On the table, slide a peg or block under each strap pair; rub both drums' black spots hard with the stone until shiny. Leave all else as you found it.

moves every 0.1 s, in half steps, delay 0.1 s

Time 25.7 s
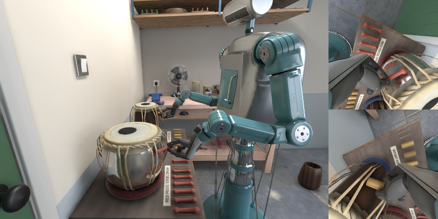C516 R493586523409516462513598512009t516531623i515565625m507544563e604566530 L504582398411514543490401511001t515466624i516445625m506455563e615564389

R490500498500514502500 L500498508502498499500
R485500511 L496500499
R480500522500502500500 L485500488
R477500527 L473500475
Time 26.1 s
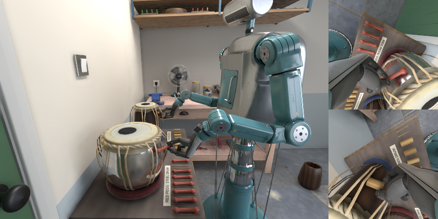C516 R491586523406516469513599511009t516531623i515565625m507544563e603566527 L504582399411513543490401510001t515466624i516445625m506455563e614564390

R477504525 L465500466
R480506520 L460500461
R490520514 L464502464
R498534510e501500513 L469506467
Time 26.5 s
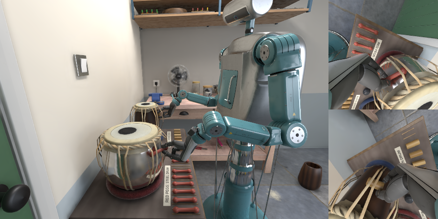C516 R486587528406516469513599511009t516531623i515565625m507544563e598566530 L496582392411513543490401510001t515466624i516445625m506455563e606563385

R501542504t500506499i501493499 L481522477
R501542504i501494499 L491534487
R502532500 L500542494
R502522500t500508498i501493498 L500540498
